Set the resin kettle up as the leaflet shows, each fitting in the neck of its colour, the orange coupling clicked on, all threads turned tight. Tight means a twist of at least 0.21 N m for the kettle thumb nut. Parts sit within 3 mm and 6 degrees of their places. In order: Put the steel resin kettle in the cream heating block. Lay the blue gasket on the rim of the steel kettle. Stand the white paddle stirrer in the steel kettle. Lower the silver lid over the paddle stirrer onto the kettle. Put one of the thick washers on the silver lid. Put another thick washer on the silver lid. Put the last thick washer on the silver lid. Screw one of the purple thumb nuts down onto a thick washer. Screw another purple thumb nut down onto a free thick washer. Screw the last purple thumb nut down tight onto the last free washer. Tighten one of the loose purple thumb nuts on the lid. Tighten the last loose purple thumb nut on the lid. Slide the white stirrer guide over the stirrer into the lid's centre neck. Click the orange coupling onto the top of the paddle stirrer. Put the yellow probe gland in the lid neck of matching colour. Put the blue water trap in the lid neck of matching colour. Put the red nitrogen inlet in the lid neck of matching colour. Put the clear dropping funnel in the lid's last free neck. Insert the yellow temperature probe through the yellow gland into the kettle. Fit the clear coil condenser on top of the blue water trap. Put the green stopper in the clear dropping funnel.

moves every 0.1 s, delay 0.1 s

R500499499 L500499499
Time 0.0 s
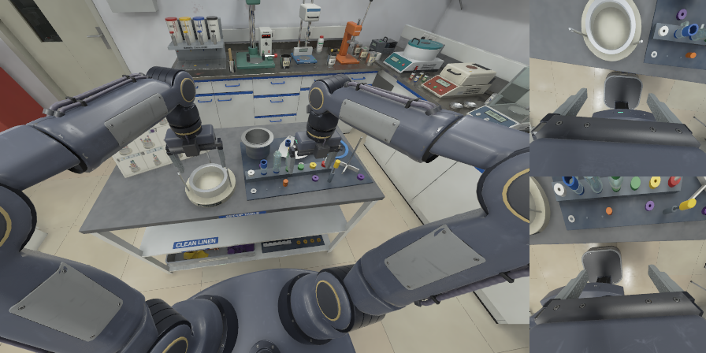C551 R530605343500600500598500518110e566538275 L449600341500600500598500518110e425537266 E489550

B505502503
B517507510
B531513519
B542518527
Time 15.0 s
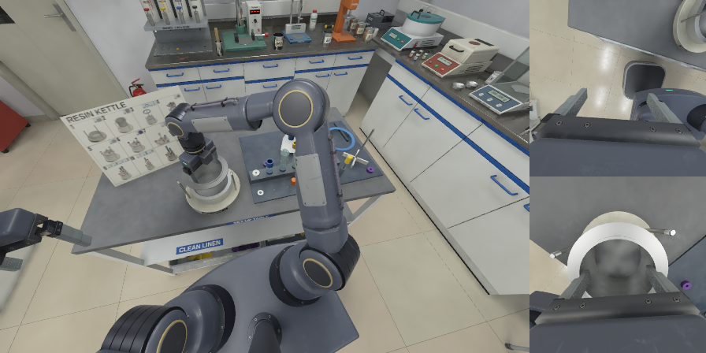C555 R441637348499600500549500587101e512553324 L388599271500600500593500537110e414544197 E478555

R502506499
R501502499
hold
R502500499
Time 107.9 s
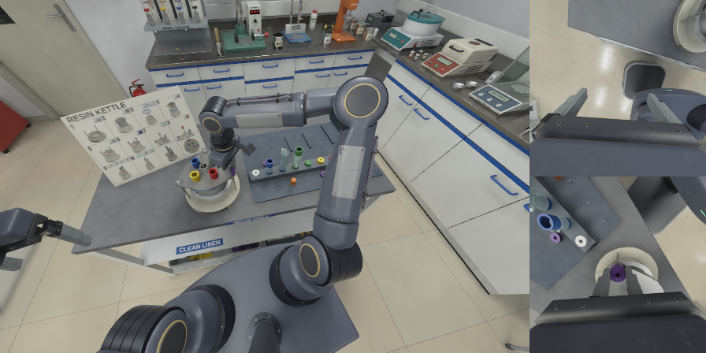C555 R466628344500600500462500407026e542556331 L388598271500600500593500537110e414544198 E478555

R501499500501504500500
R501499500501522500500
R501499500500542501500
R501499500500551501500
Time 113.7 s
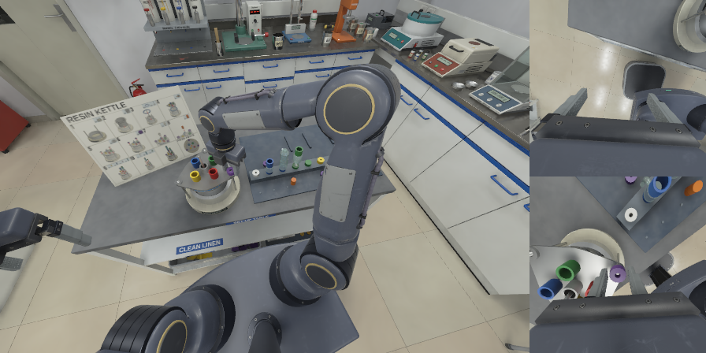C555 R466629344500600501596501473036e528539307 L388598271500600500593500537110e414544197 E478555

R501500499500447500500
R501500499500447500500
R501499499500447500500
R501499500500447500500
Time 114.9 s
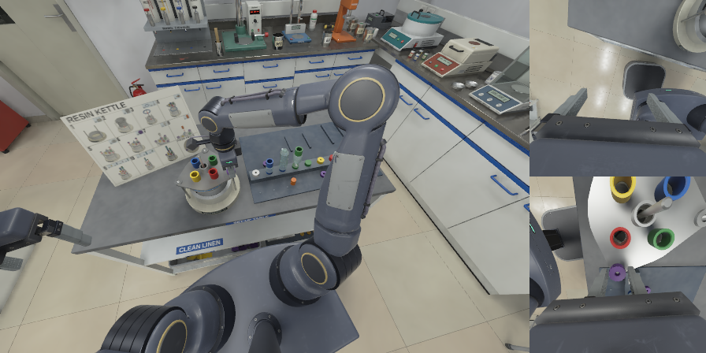C555 R466629344500600501450499587036e535545319 L388598271500600500593500537110e414544197 E478555

R501499499500448500500
R501499500500448500500
R501500499500448500500
R501500499500447500500
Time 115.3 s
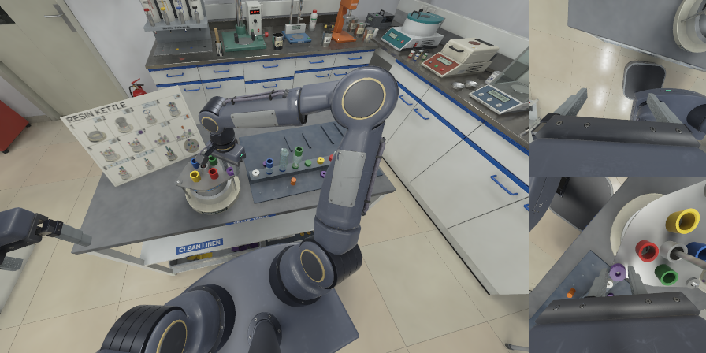C555 R466629344500600501404499526036e538548323 L388598271500600500593500537110e414544197 E478555

R501499499501448499500
R501499499501448500500e506511513
R501499499500448500500
R501500500500447500500
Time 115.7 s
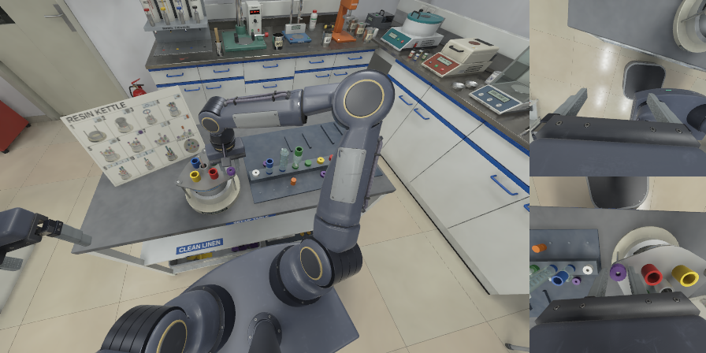C555 R466629344500600501412500452036e541552328 L388599271500600500593500537110e414544197 E478555

R501500500500447500500
R501499499500460500500
R501499499501480500500
hold
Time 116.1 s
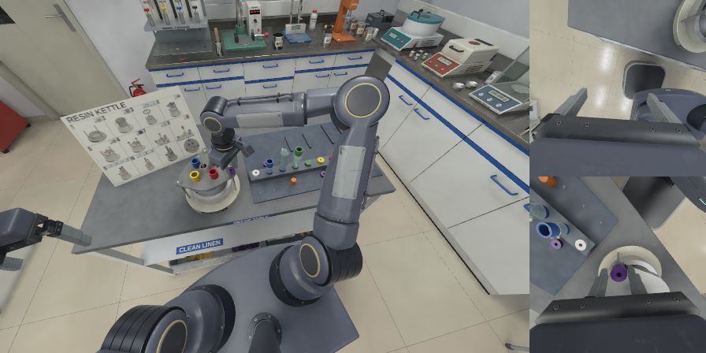C555 R466629344499600501461500408036e542556331 L388599271500600500593500537110e414544197 E478555

R501500499500500500500
R501500499500500500464
hold
hold
hold
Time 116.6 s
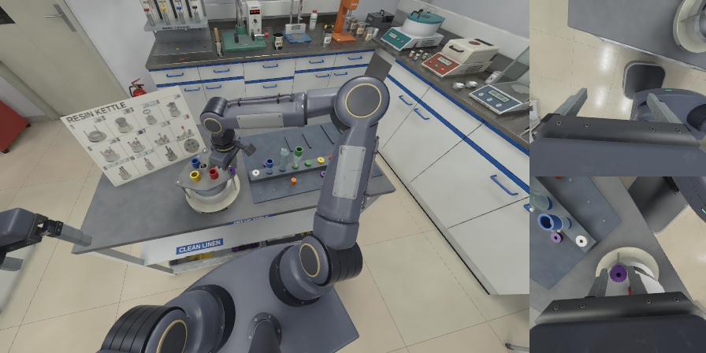C555 R466629344500600501462501407035e542556331 L388599271500600500593500537110e414544197 E478555

hold
R501499501
R501499501500512500500
R501499501500533500500
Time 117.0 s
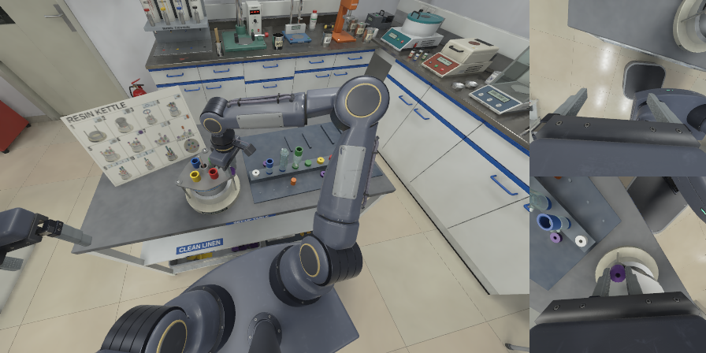C555 R466629344499600501460501408026e542555330 L388599271500600500593500537110e414544198 E478555

R501499501500548500500
R501499501500552500500
R501499501500554501500
R501499501500553501500
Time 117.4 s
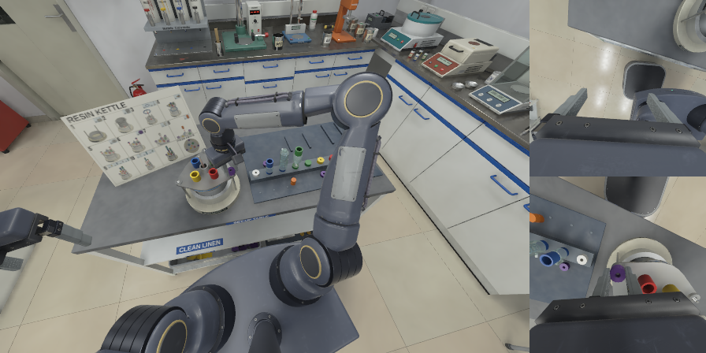C555 R466629344500600501411501454026e539551326 L388599271500600500593500537110e414544198 E478555

R501499501500553501500
R501499501500553501500
R502499501500553501500
R502499501500554501500
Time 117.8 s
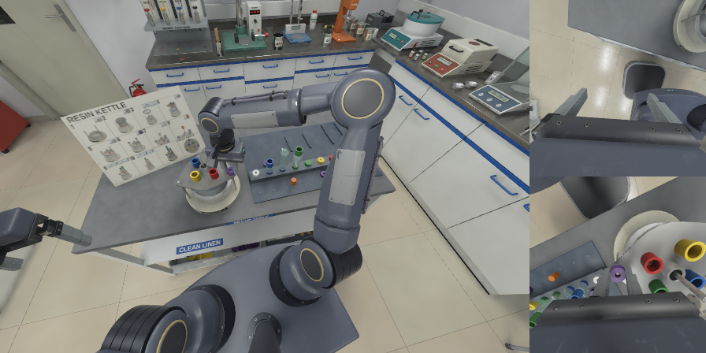C555 R465629344501600501404500530026e537547321 L388599271500600500593500537110e414544198 E478555

R502499501500554501500
R502499501501554501500e498495492
R502499501501553501500
R503499501501554501500
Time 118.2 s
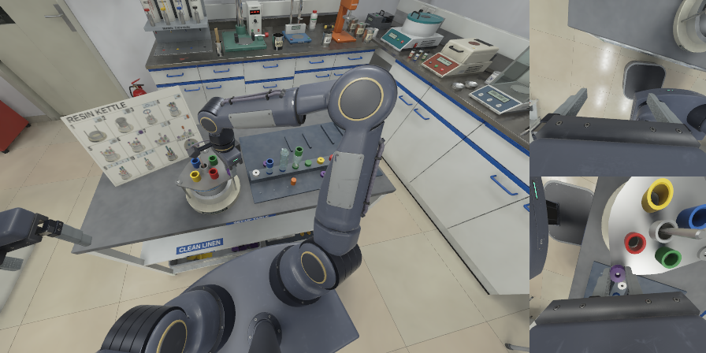C555 R465629344500600500453500588026e535545318 L388598271500600500593500537110e414544198 E478555

R503499501501554501500
R503499501501552501500
R503499500501554500500
R503499500500554500500
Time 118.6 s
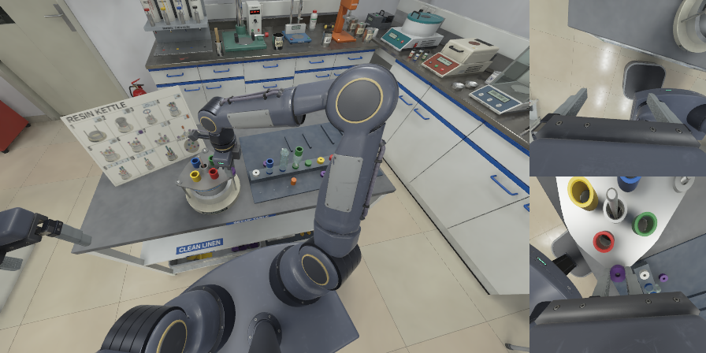C555 R465629344500600500530500596026e532542314 L388598271500600500593500537110e414544198 E478555

R503499500500554501500
R503499500500553501500
R502499500500553500500
R502499499500554500500
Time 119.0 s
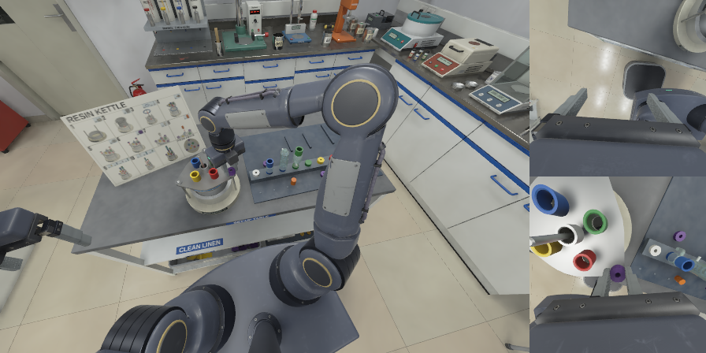C555 R465629344500600501589500547026e530540310 L388598271500600500593500537110e414544197 E478555

R502499499500554501500
R502499499500552501500
R502499499500553501500
R501499499500554501500
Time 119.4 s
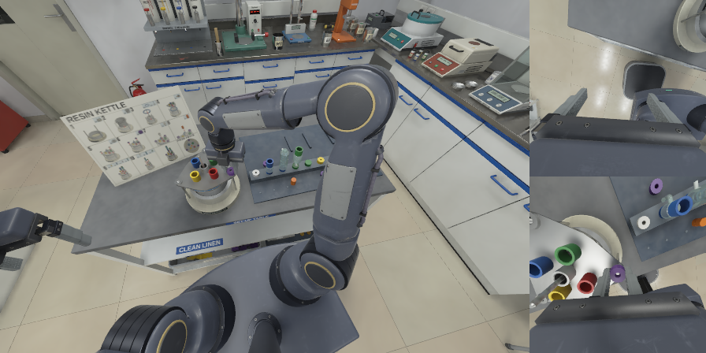C555 R466629344500600501595500469026e527539307 L388598271500600500593500537110e414544197 E478555

R501499499500552501500
R501499499500552501500
R501499500501552501500
R501499500501553501500
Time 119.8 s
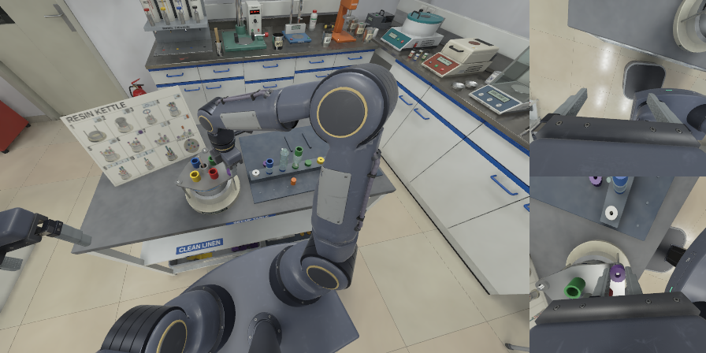C555 R466629344501600500545500411026e524537303 L388598271500600500593500537110e414544197 E478555

R501499500501552501500
R501499500501552501500e496498493
R500499500501541501500
R500499501501520501500
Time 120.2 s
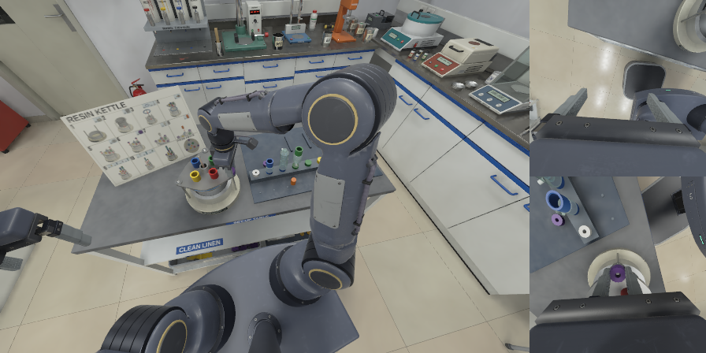C555 R466629344501600500471500404026e521537300 L388598271500600500593500537110e414544198 E478555

R500499501501505501500
hold
R501499501501500501500
hold
hold
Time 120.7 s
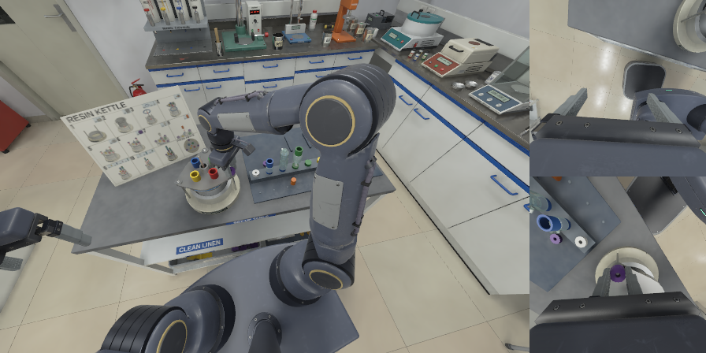C555 R466629344501600500461500408026e521536300 L388598271500600500593500537110e414544198 E478555

R500499501501499501510
hold
hold
hold
hold
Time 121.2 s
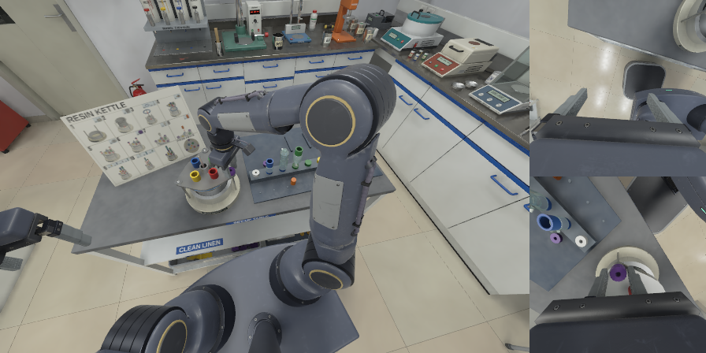C555 R465629344500600501461501408036e521536300 L388598271500600500593500537110e414544197 E478555

hold
R502499499500488500500
R502499499500467500500
R501500499500453500500
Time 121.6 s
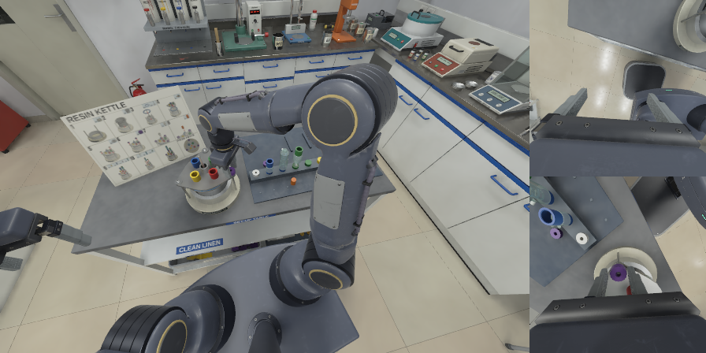C555 R466629344500600501483501402036e522537301 L388598271500600500593500537110e414544198 E478555

R501500499501448500500
R501499499501447500500
R501499499500448499500
R501499499500448499500
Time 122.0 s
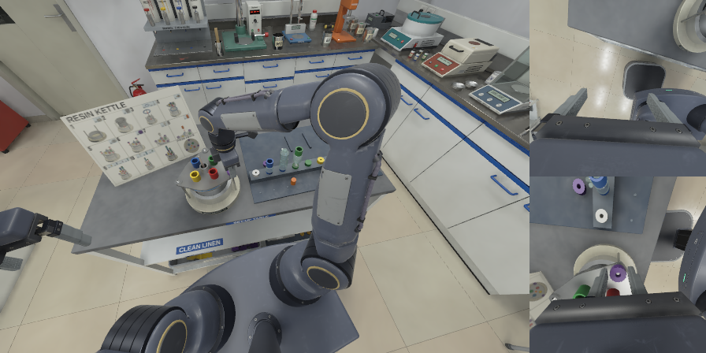C555 R466629344500600501558501418036e525538304 L388598271500600500593500537110e414544198 E478555

R501499500500448500500
R501499500500448500500
R501500499500448500500
R501500499500447499500
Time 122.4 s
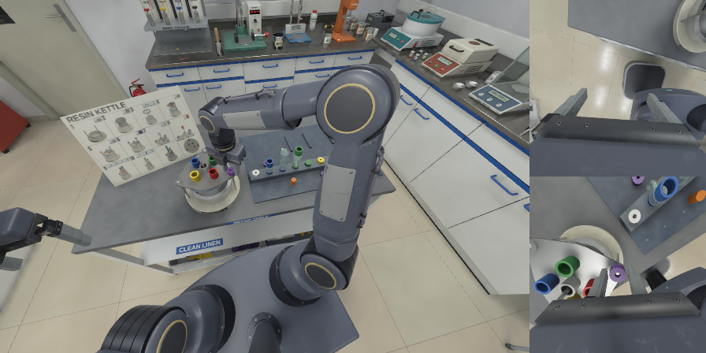C555 R466629344499600501598501482036e528539308 L388598271500600500593500537110e414544197 E478555

R501500499500447499500
R501499500500448500500
R501499500500449500500
R501499499501447500500
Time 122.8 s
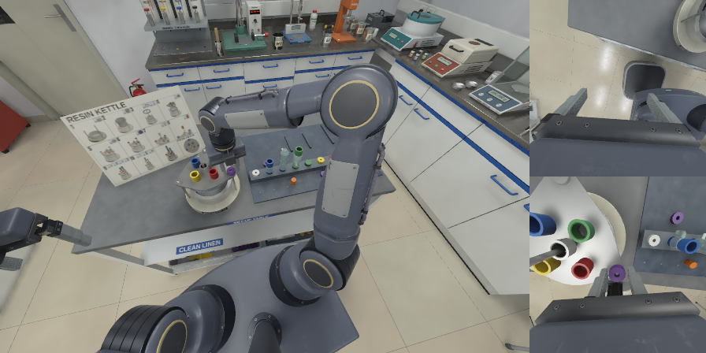C555 R466629344500600501582500557036e531541311 L388598271500600500593500537110e414544197 E478555

R501500499501448500500
R501499499500448499500
R501499499500448499500
R501500499500448500500e507506511
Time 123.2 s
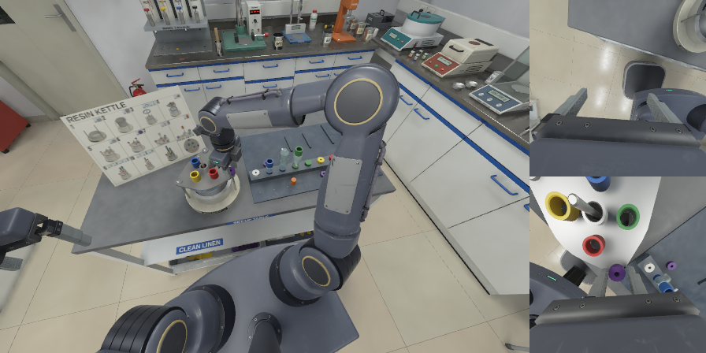C555 R466629344500600501518499598036e533542314 L388598271500600500593500537110e414544197 E478555

R501500499500447500500
R501500500501448500500
R501499499501447500500
R501499499500447499500
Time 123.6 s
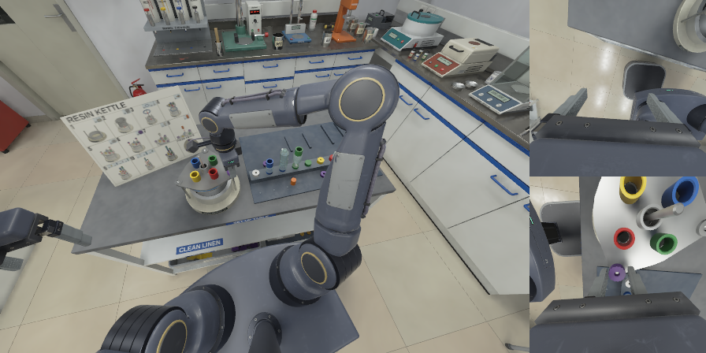C555 R466629344499600501443499582036e536545319 L388599271500600500593500537110e414544197 E478555

R501499499500447499500
R501500499500447500500
R501500499500447500500
R501499499501448500500
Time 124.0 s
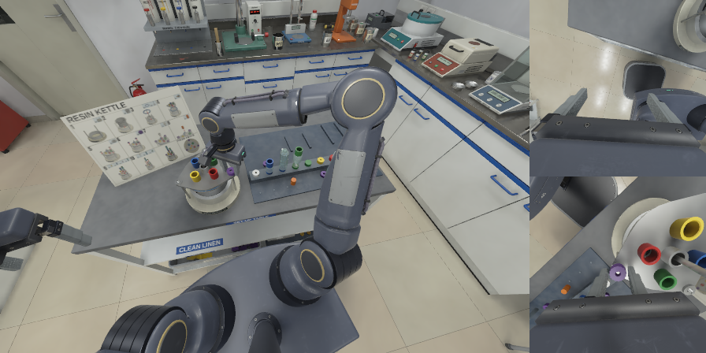C555 R466629344500600500401500517036e538548323 L388598271500600500593500537110e414544197 E478555

R501499500501448500500e506510512
R501500499500448499500
R501500499500448500500
R501499499500447500500
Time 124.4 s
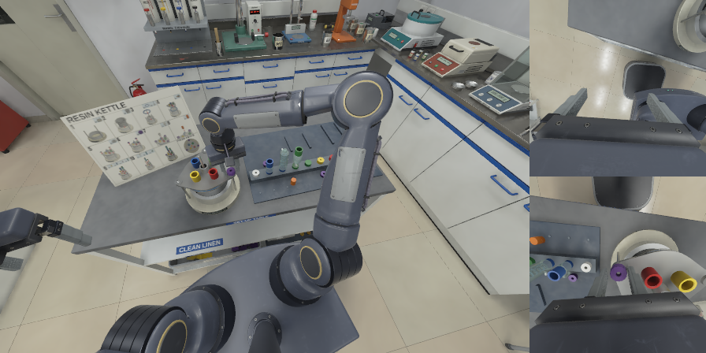C555 R466629344500600501418500443036e540552328 L388599271500600500593500537110e414544197 E478555

R501499499500447500500
R501499499500459500500
R501500500500481500500
hold
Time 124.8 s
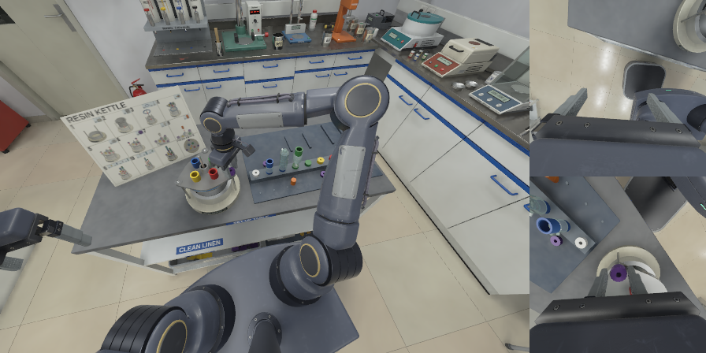C555 R466629344500600501462500408036e542556331 L388599271500600500593500537110e414544197 E478555

hold
R500499499500500500464
hold
hold
hold
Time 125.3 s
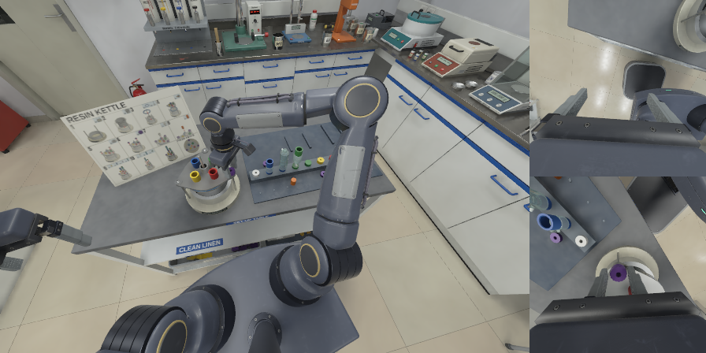C555 R466629344500600501462500408036e541556331 L388599271500600500593500537110e414544197 E478555

hold
hold
R502500500501512500500
R502500500501533500500
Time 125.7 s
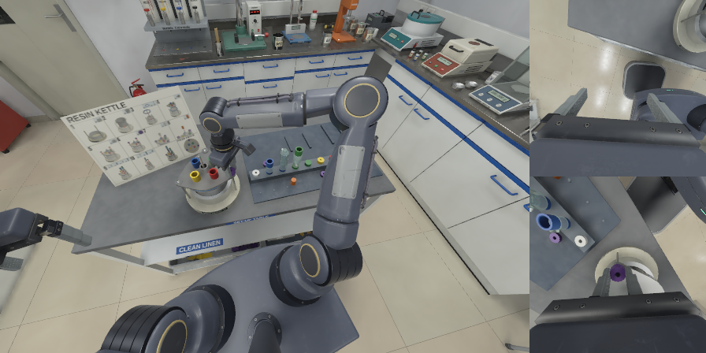C555 R465629344500600500460500408026e541555331 L388599271500600500593500537110e414544198 E478555

R502500500500548500500
R502500500500553500500
R502500500500553500500
R502500500500553500500
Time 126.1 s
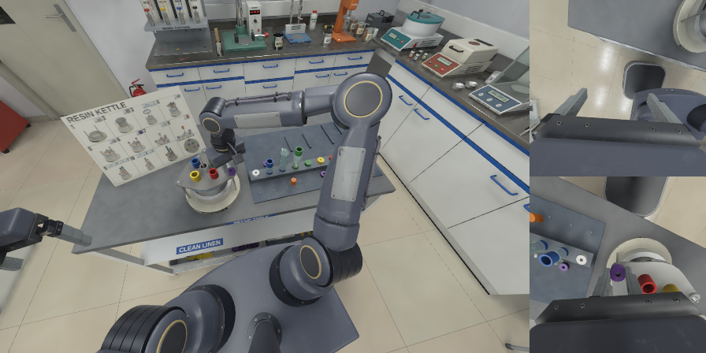C555 R465629344500600501411500454026e539551326 L388599271500600500593500537110e414544198 E478555

R502500500500554501500e496493491
R502500500500554501500
R502500500500554501500
R502500500500554501500
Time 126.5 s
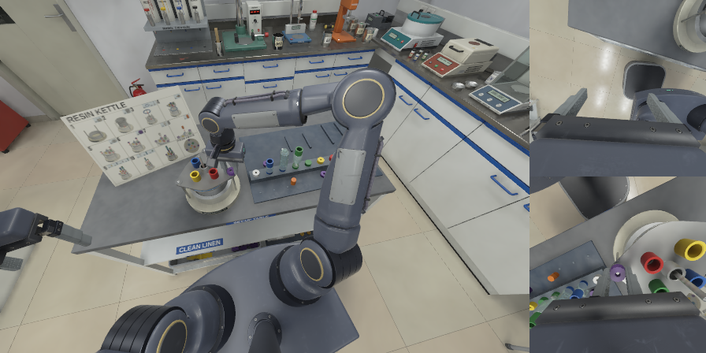C555 R466629344500600501405500530026e537547322 L388598271500600500593500537110e414544198 E478555

R502500500500553501500
R502500500500553501500
R502500500500553501500
R502500500500553501500
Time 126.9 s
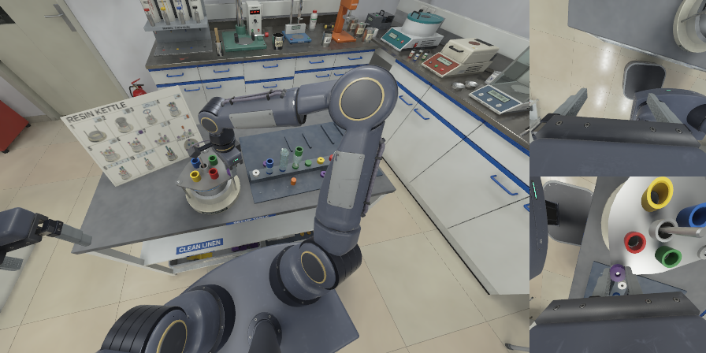C555 R465629344500600500454500589026e535544318 L388598271500600500593500537110e414544198 E478555

R502500500500553501500
R502500500501554501500
R502500500500554500500
R502500500500553500500
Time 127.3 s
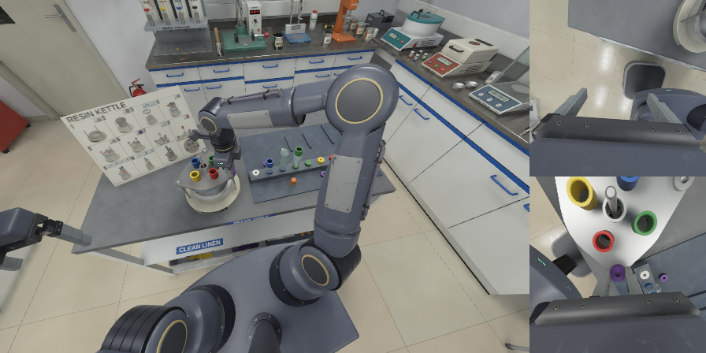C555 R465629344500600501530500595026e532542314 L388598271500600500593500537110e414544198 E478555

R502500500500553501500
R502500500500553501500
R502500500500554501500
R502500500500553501500
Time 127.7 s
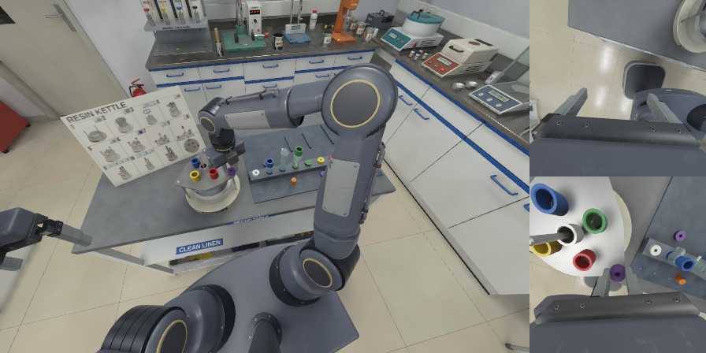C555 R466629344500600501589500545026e530540310 L388598271500600500593500537110e414544198 E478555

R502500500500552501500
R502500500500552501500e496498494
R502500500500553501500
R502500500500552501500
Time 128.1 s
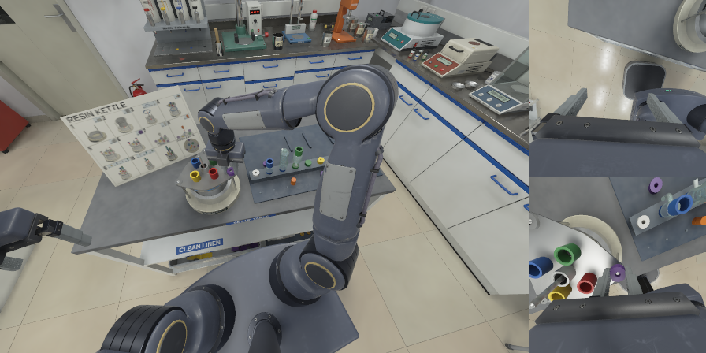C555 R466629344500600501595500470026e527539307 L388598271500600500593500537110e414544198 E478555

R501500500500553501500
R501500500500553501500
R501500500501553501500
R501500500501553501500
